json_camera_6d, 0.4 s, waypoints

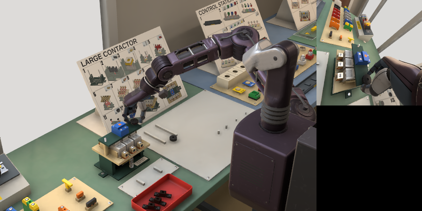R -77 48 1550, 1 85 52, -100 5 -6, 17, tips 12 19 104, 12 59 105, 6 38 53, -8 34 49, -18 33 44. Base. Camera 979, -1 -85 -52
{"arm": {"position": [-0.077, 0.048, 1.550], "rotation": [0.079, 0.522, -0.849, -0.997, 0.052, -0.061], "gripper": 0.017, "thumb": [0.012, 0.019, 0.104], "index": [0.012, 0.059, 0.105], "middle": [0.006, 0.038, 0.053], "ring": [-0.008, 0.034, 0.049], "little": [-0.018, 0.033, 0.044]}, "base": [0.000, 0.000, 0.000]}

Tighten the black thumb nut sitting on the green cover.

{"arm": {"position": [-0.077, 0.047, 1.552], "rotation": [0.777, 0.323, -0.541, -0.630, 0.412, -0.659], "gripper": 0.008, "thumb": [0.012, 0.024, 0.104], "index": [0.012, 0.053, 0.105], "middle": [0.005, 0.037, 0.062], "ring": [-0.008, 0.034, 0.056], "little": [-0.017, 0.032, 0.051]}, "base": [0.000, 0.000, 0.000]}
